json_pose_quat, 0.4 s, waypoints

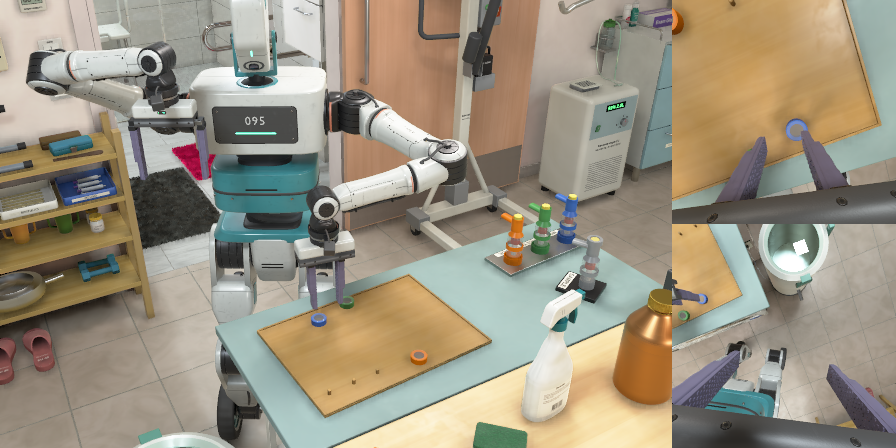R 321 -160 361, 0 0 -100, 1 -100 0, 128. L 387 177 65, -1 1 -100, 35 -94 -1, 51. Base. Camera 1713 281 1030, -87 -5 -50, -5 100 -2
{"right": {"position": [0.321, -0.160, 0.361], "rotation": [0.001, -1.000, -0.005, -0.001], "gripper": 0.128}, "left": {"position": [0.387, 0.177, 0.065], "rotation": [0.004, -0.985, -0.175, 0.004], "gripper": 0.051}, "base": [0.000, 0.000, 0.000]}

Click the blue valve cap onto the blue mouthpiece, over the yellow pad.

{"right": {"rotation": [0.002, -1.000, 0.000, 0.000]}, "left": {"position": [0.398, 0.158, 0.058], "rotation": [0.001, -0.987, -0.162, -0.001]}}
